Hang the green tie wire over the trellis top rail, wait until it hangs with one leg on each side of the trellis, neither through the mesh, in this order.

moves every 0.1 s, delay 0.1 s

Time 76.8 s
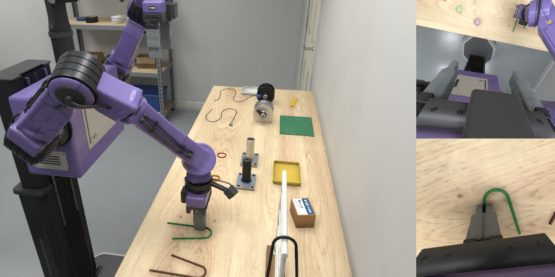C528 R489667437500600500481500402004e432554415 L464558481500600500483500401094e443539553

hold
hold
R501492498500500498500
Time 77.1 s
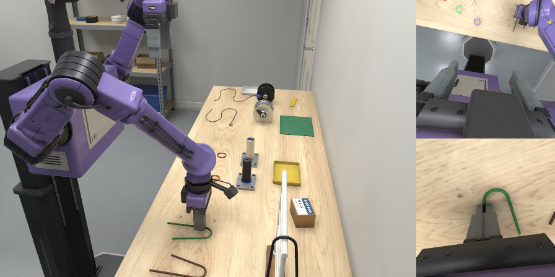C528 R489667437500600500481500402004e432554415 L464558481499600500483500401094e443539553

R502482496499500496500
R503473494499500493500
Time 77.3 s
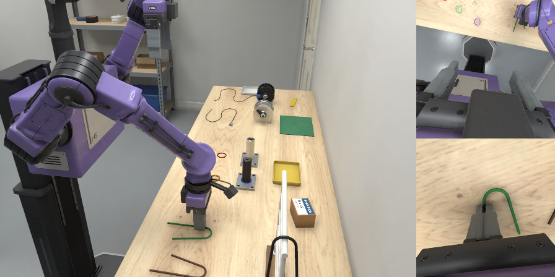C528 R489665436501600500481500402004e432554415 L465558481499600500483500401094e443539553

R503470493498500492500
R504472492498500491500
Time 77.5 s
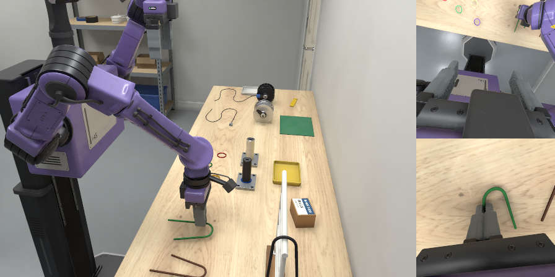C528 R490660435506600499481500402004e428551414 L465558481499600500483500401094e443539553

R505473491498500491500
R506474489498500490500
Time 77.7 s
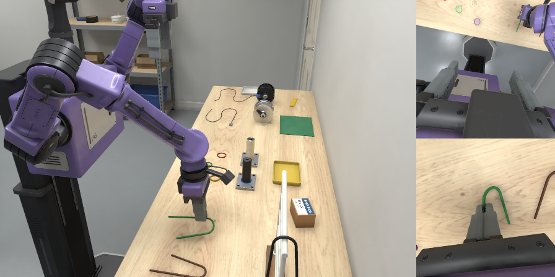C528 R490655433512599498481500402004e424548414 L464558481499600500483500401094e443539553

R508471487498500489500e475485501
R509465484497500487500
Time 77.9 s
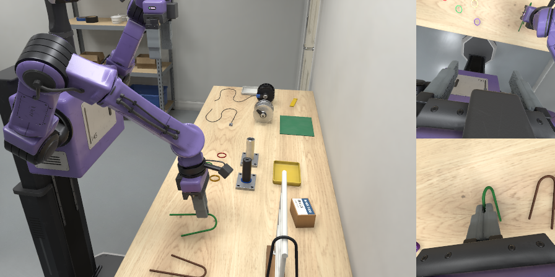C528 R491651431518598497481500402004e420545413 L465558481499600500483500401094e443539553

R511458481497500484500
R514451477496500481500
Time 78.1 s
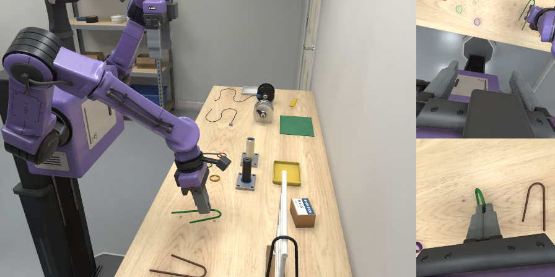C528 R493644428526596495481500402004e415542414 L465558481499600500483500401094e443540553

R515449475496500480500
R514454478497500482500e466495490
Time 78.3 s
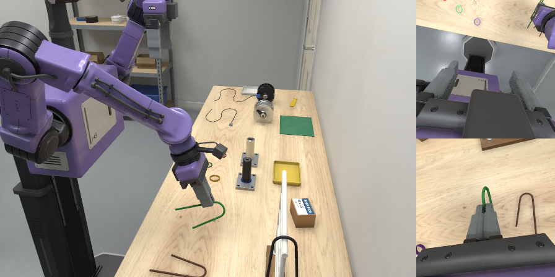C528 R496635424538592493481500402004e408540413 L464558481499600500483500401094e443540553

R512462482497499485500e472514463
R511467484497500487500e477531445
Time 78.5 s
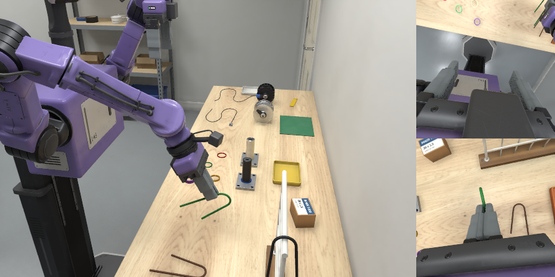C528 R498627420548588491482500402004e401538412 L464558481499600500483500401094e443539553

R514464481497500485500e479543438
R517456477497501482500e480548445
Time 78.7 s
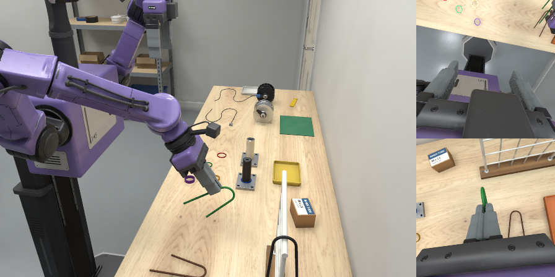C528 R500621418554583490482500402004e396543402 L464558481499600500483500401094e443539553

R520449475497500480500e483546455
R522446475496500478500e488542465
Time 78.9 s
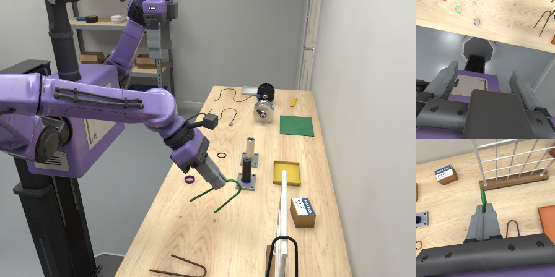C528 R503613413563577489482500402004e393551392 L465558480499600500483500401094e443539553

R525446475496500478500e494537473
R528448476495501478500e501534479
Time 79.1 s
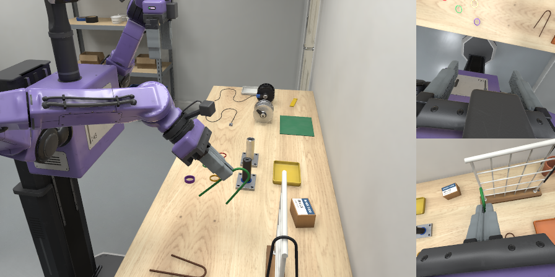C528 R507603409573567487482500402004e390559385 L464558481500600500483500401094e443539553

R533451476496500478500e508530484
R538455477496500477500e515526488
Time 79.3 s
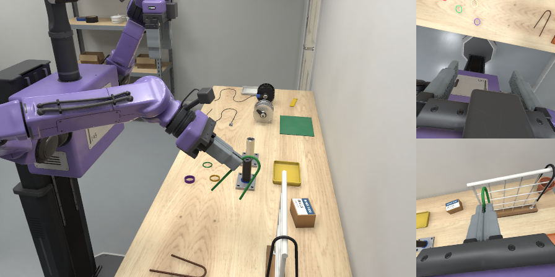C528 R512594405581557485482500402004e390565381 L464558481500600500483500401094e443539553

R542464479496500478500e520518494
R544475483496500480500e523509499
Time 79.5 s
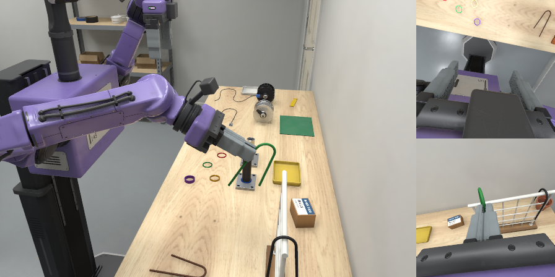C528 R519586400588545484482500402004e392570379 L464558481500600500483500401094e443539553

R541487488497500483500
R533496494497499487500
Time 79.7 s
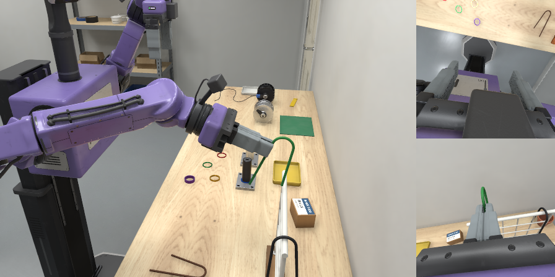C528 R527582397592534482481500402004e396572378 L464558481500600500483500401094e443539553

R522501498498499491500
R511502501
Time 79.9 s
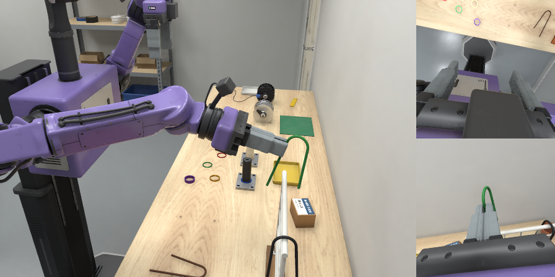C528 R532581395595527482481500402004e400572379 L465558481499600500483500401094e443539553

R504501501
hold
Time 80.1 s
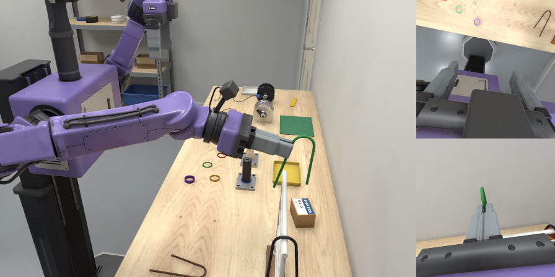C528 R534582395595524482482500402004e402573379 L465558481499600500483500401094e443539553

hold
hold
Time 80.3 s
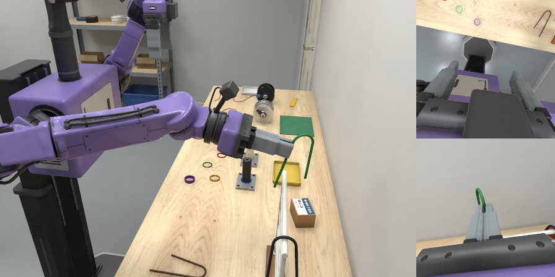C528 R534582395595524482482500402004e402573379 L464558481499600500483500401094e443539553

hold
hold
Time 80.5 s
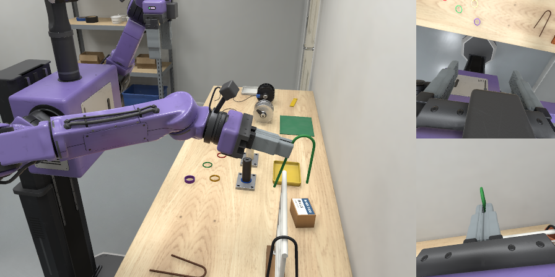C528 R534582395595524482482500402004e402573379 L464558481499600500483500401094e443539553

hold
hold
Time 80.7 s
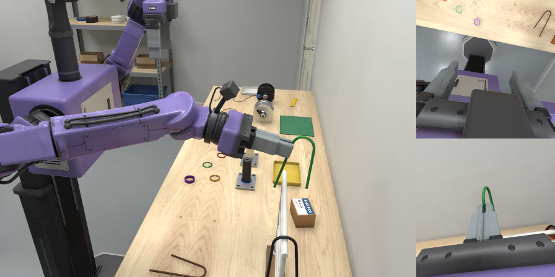C528 R534582395595524482482500402004e402573379 L465558481499600500483500401094e443539553

R497510502500500499500
R494522503500500498500
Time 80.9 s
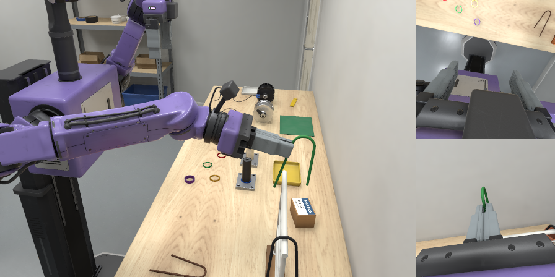C528 R534582395595524482482500402004e402573379 L464558481499600500483500401094e443539553

R491536503499500496500
R490544502499500495500
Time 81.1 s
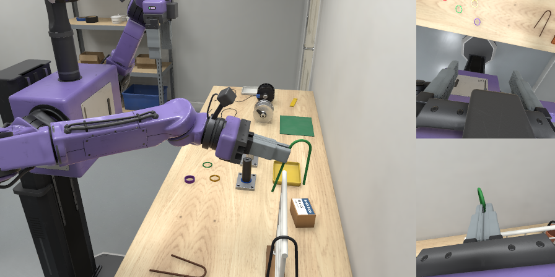C528 R533586396596523482482500402004e401575378 L464558481499600500483500401094e443539553

R490547501499500494500
R492546501500500494500
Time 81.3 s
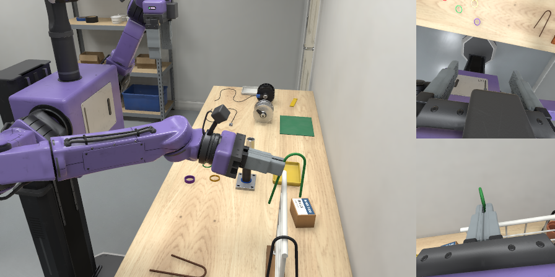C528 R531595396596519482482500402004e400579376 L464558481499600500483500401094e443539553

R494539502500500495500
R496532502499500496500
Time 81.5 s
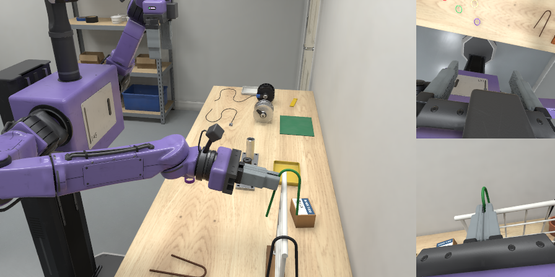C528 R530603397597516482482500402004e399584375 L464558481499600500483500401094e443539553

R497523501
R498516500
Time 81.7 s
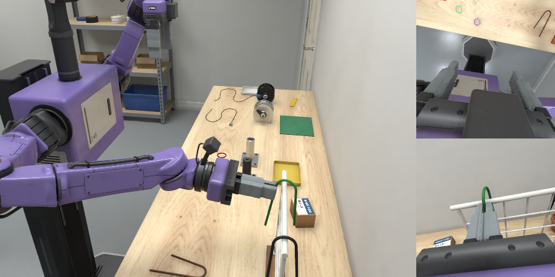C528 R529608397597513482482500402004e399587374 L464558481499600500483500401094e443539553

R499509500500500499500
hold
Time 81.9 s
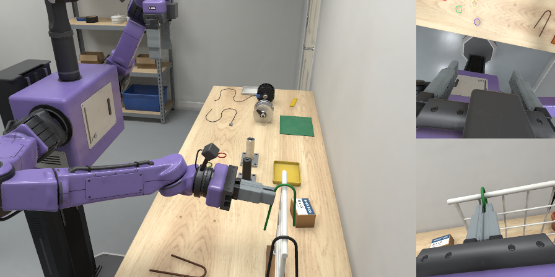C528 R529611397597513482482500402004e400588374 L465558481499600500483500401094e443539553

hold
hold
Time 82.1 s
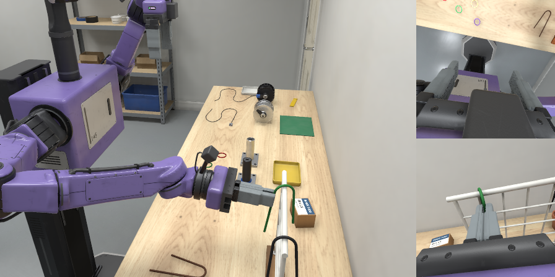C528 R529612397598512482482500402004e400589374 L464558481499600500483500401094e443539553

hold
hold
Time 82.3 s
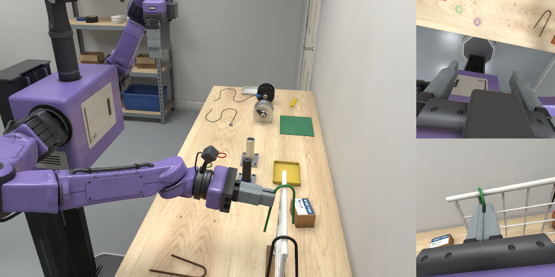C528 R529612397598512482482500402004e400589374 L464558481499600500483500401094e443539553

hold
hold
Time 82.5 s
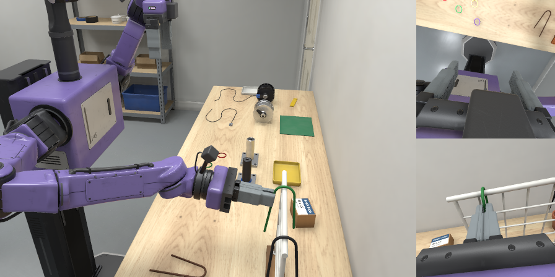C528 R529612397598512482482500402004e400589374 L464558481499600500483500401094e443539553

R500500500500500500516
hold
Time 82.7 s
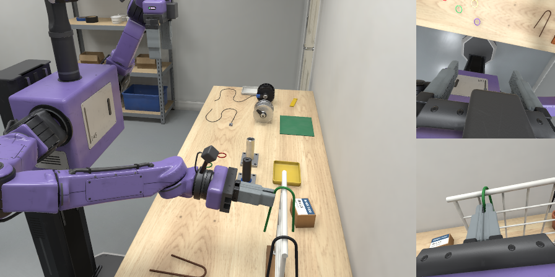C528 R529612397598512482482500402004e400589374 L464558481499600500483500401094e443539553

hold
hold
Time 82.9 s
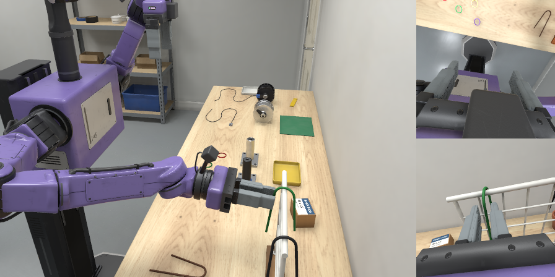C528 R529612397598512482482500402020e400589374 L464558481499600500483500401094e443539553

R496499501
R488499503
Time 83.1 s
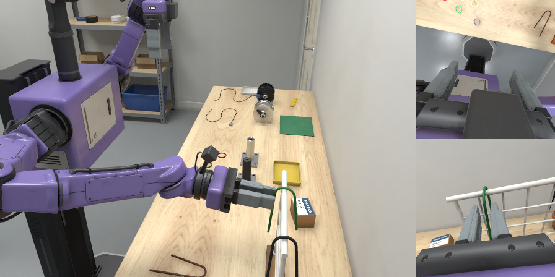C528 R529612397598512482482500402020e400589374 L464558481499600500483500401094e443539553

R476500504500500500525
R463500507
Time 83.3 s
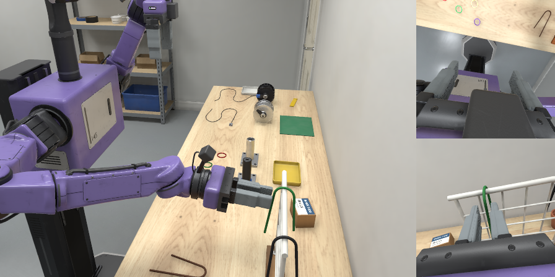C528 R526611397598512482482500402020e398589373 L465558481499600500483500401094e443539553

R455500508500500500540
R454499509500500500540
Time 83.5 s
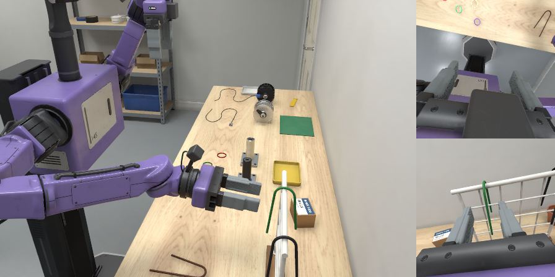C528 R519612399598512482482500402060e393592372 L465558481499600500483500401094e443539553

R459499507500500500525
R470500506
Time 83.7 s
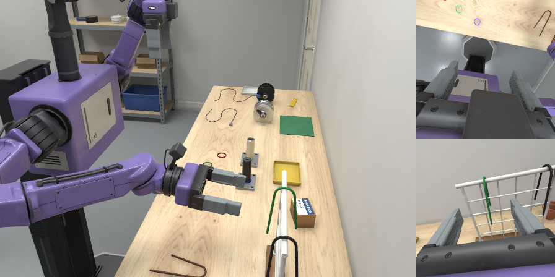C528 R511611400598512482482500402094e385598371 L464558481499600500483500401094e443539553

R481500504
R491500503
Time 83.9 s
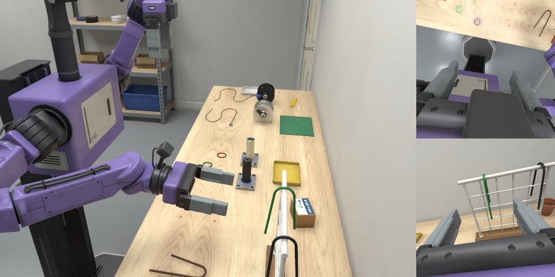C528 R506611401598512482482500402094e379603371 L464558481499600500483500401094e443539553

R496500501
R499500500
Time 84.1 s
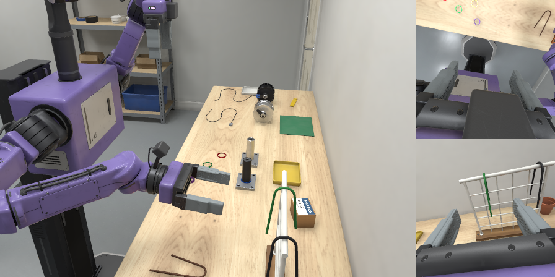C528 R504611402598512482482500402094e377604372 L464558481499600500483500401094e443539553

hold
hold
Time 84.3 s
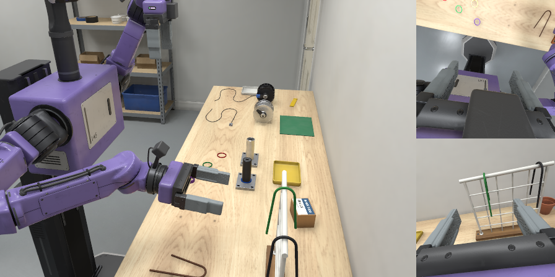C528 R504611401598512482482500402094e377605372 L464558481499600500483500401094e443539553

hold
hold
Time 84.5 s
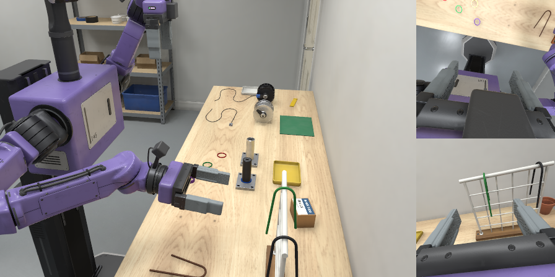C528 R504611401598512482482500402094e377605372 L464558481499600500483500401094e443539553

hold
hold
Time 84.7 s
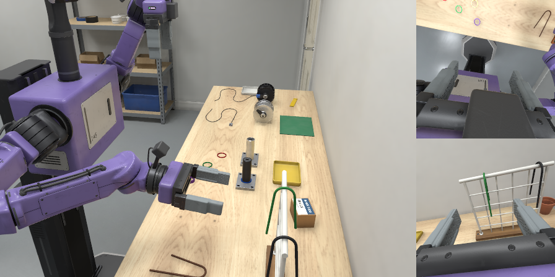C528 R504611401598512482482500402094e377605372 L464558481499600500483500401094e443539553

hold
hold
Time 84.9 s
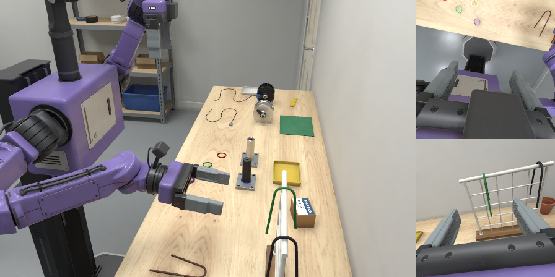C528 R504611401598512482482500402094e377605372 L464558481499600500483500401094e443539553

hold
hold
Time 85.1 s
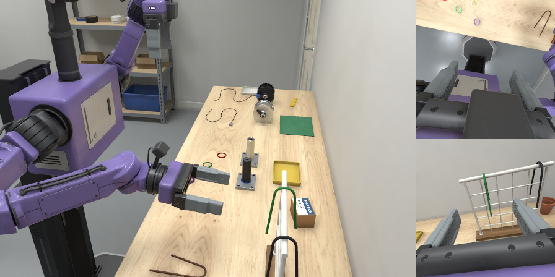C528 R504611401598512482482500402094e377605372 L464558481499600500483500401094e443539553

hold
hold
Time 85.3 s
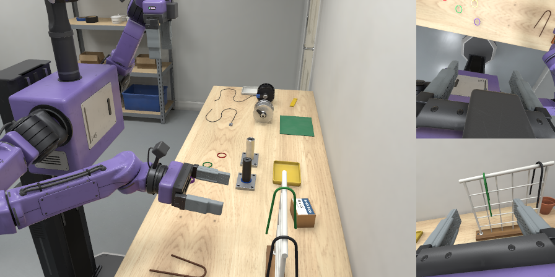C528 R504611401598512482482500402094e377605372 L464558481499600500483500401094e443539553

hold
hold
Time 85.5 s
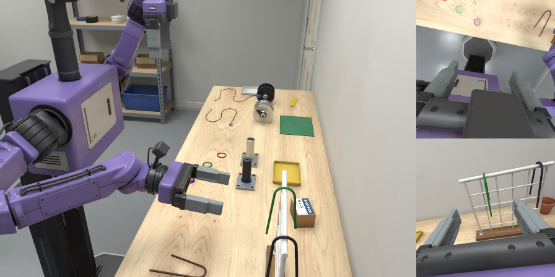C528 R504611401598512482482500402094e377605372 L464558481499600500483500401094e443539553

hold
hold
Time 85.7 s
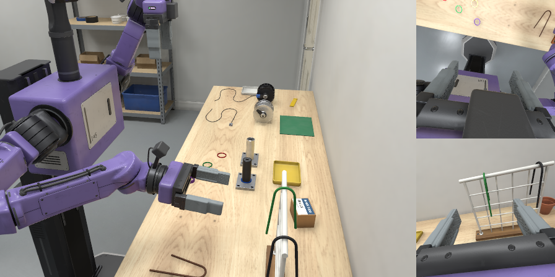C528 R504611401598512482482500402094e377605372 L464558481499600500483500401094e443539553

hold
hold
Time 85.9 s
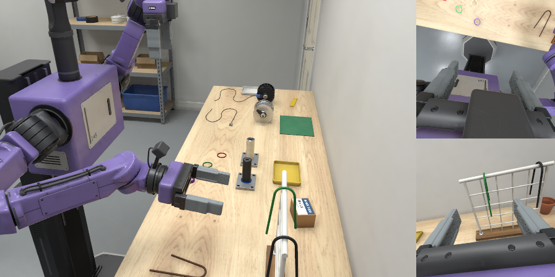C528 R504611401598512482482500402094e377605372 L464558481499600500483500401094e443539553

hold
hold
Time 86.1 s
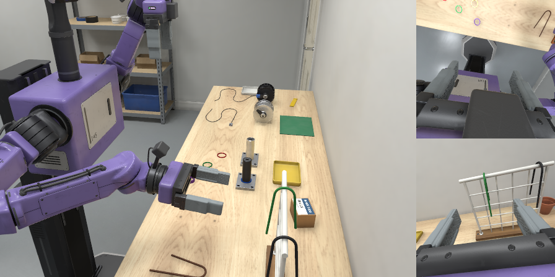C528 R504611401598512482482500402094e377605372 L464558481499600500483500401094e443539553

hold
hold
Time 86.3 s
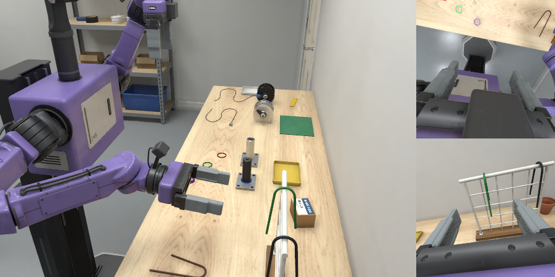C528 R504611401598512482482500402094e377605372 L464558481499600500483500401094e443539553

hold
hold
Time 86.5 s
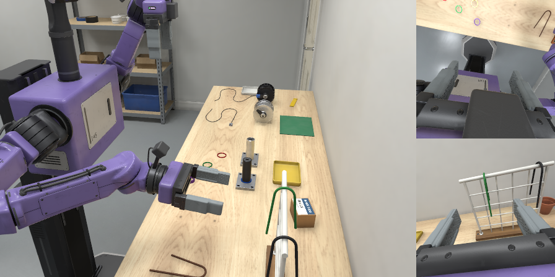C528 R504611401598512482482500402094e377605372 L464558481499600500483500401094e443539553

done
